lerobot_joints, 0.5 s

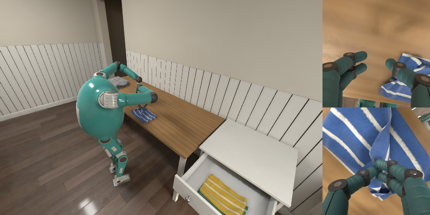R joints 87 22 -79 97 77 -89 -58, 374 41 883, 7 -8 -99, -87 48 -10, 0, tips 0 -6 143, 12 6 145, -12 6 145. L joints 93 70 -98 110 -87 65 -8, 423 247 895, 0 -1 -100, 42 -91 1, 31, tips 0 24 146, 12 -23 147, -12 -23 147. Torso joints 487. Base. Camera -115 -1119 1666, 45 72 -52, 86 -50 5
{"right_j1.pos": 87.0, "right_j2.pos": 21.8, "right_j3.pos": -78.7, "right_j4.pos": 97.4, "right_j5.pos": 77.2, "right_j6.pos": -89.2, "right_j7.pos": -57.6, "right_grip.pos": 0, "right_thumb_x.pos": 0.0, "right_thumb_y.pos": -5.9, "right_thumb_z.pos": 142.8, "right_index_x.pos": 11.5, "right_index_y.pos": 6.3, "right_index_z.pos": 145.1, "right_middle_x.pos": -11.5, "right_middle_y.pos": 5.8, "right_middle_z.pos": 145.1, "left_j1.pos": 92.8, "left_j2.pos": 69.6, "left_j3.pos": -98.2, "left_j4.pos": 109.8, "left_j5.pos": -86.5, "left_j6.pos": 65.3, "left_j7.pos": -7.9, "left_grip.pos": 24, "left_thumb_x.pos": 0.0, "left_thumb_y.pos": 24.4, "left_thumb_z.pos": 145.6, "left_index_x.pos": 11.5, "left_index_y.pos": -23.2, "left_index_z.pos": 146.8, "left_middle_x.pos": -11.5, "left_middle_y.pos": -23.4, "left_middle_z.pos": 146.9, "t1.pos": 487.5, "forward.pos": 0.0, "left.pos": 0.0, "turn_left.pos": 0.0}

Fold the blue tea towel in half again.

{"right_j1.pos": 88.0, "right_j2.pos": 14.4, "right_j3.pos": -81.8, "right_j4.pos": 97.9, "right_j5.pos": 72.9, "right_j6.pos": -93.0, "right_j7.pos": -40.3, "right_grip.pos": 0, "right_thumb_x.pos": 0.0, "right_thumb_y.pos": 0.7, "right_thumb_z.pos": 139.6, "right_index_x.pos": 11.5, "right_index_y.pos": -0.7, "right_index_z.pos": 142.1, "right_middle_x.pos": -11.5, "right_middle_y.pos": 0.2, "right_middle_z.pos": 142.7, "left_j1.pos": 92.8, "left_j2.pos": 69.6, "left_j3.pos": -98.2, "left_j4.pos": 109.8, "left_j5.pos": -86.5, "left_j6.pos": 65.3, "left_j7.pos": -7.8, "left_grip.pos": 24, "left_thumb_x.pos": 0.0, "left_thumb_y.pos": 24.6, "left_thumb_z.pos": 145.5, "left_index_x.pos": 11.5, "left_index_y.pos": -23.3, "left_index_z.pos": 146.8, "left_middle_x.pos": -11.5, "left_middle_y.pos": -23.5, "left_middle_z.pos": 146.8, "t1.pos": 487.5, "forward.pos": 0.0, "left.pos": -0.1, "turn_left.pos": 0.0}
